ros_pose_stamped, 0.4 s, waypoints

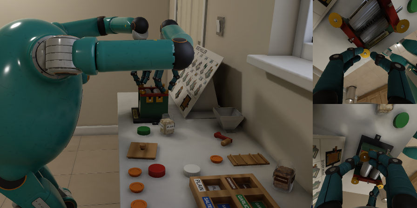R 489 -70 963, -2 3 -100, -100 -4 2, 20, tips 0 -21 145, 12 16 147, -12 17 147. L 436 56 966, 1 -3 -100, -88 -47 0, 18, tips 0 21 145, 12 -11 145, -12 -17 147. Base. Camera -103 -1102 1284, 45 84 -32, 89 -46 2
right_pose: {position: {x: 0.4888, y: -0.0704, z: 0.9629}, orientation: {x: -0.720, y: 0.694, z: 0.019, w: 0.005}}
right_gripper: {position: 0.0201}
right_thumb: {thumb_x: 0.0000, thumb_y: -0.0208, thumb_z: 0.1454}
right_index: {index_x: 0.0115, index_y: 0.0162, index_z: 0.1467}
right_middle: {middle_x: -0.0115, middle_y: 0.0165, middle_z: 0.1467}
left_pose: {position: {x: 0.4362, y: 0.0556, z: 0.9661}, orientation: {x: 0.857, y: -0.515, z: 0.014, w: 0.009}}
left_gripper: {position: 0.0182}
left_thumb: {thumb_x: 0.0000, thumb_y: 0.0211, thumb_z: 0.1448}
left_index: {index_x: 0.0115, index_y: -0.0109, index_z: 0.1450}
left_middle: {middle_x: -0.0115, middle_y: -0.0174, middle_z: 0.1467}
base: {forward: 0.0000, left: 0.0000, turn_left: 0.000}

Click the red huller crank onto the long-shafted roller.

right_pose: {position: {x: 0.5048, y: -0.1233, z: 0.9597}, orientation: {x: -0.815, y: 0.579, z: 0.011, w: 0.004}}
right_gripper: {position: 0.0485}
right_thumb: {thumb_x: 0.0000, thumb_y: -0.0365, thumb_z: 0.1455}
right_index: {index_x: 0.0115, index_y: 0.0348, index_z: 0.1467}
right_middle: {middle_x: -0.0115, middle_y: 0.0349, middle_z: 0.1467}
left_pose: {position: {x: 0.4334, y: 0.1203, z: 1.0168}, orientation: {x: 0.887, y: -0.462, z: 0.008, w: 0.008}}
left_gripper: {position: 0.0353}
left_thumb: {thumb_x: 0.0000, thumb_y: 0.0267, thumb_z: 0.1450}
left_index: {index_x: 0.0115, index_y: -0.0250, index_z: 0.1466}
left_middle: {middle_x: -0.0115, middle_y: -0.0260, middle_z: 0.1462}
base: {forward: 0.0001, left: 0.0000, turn_left: 0.000}
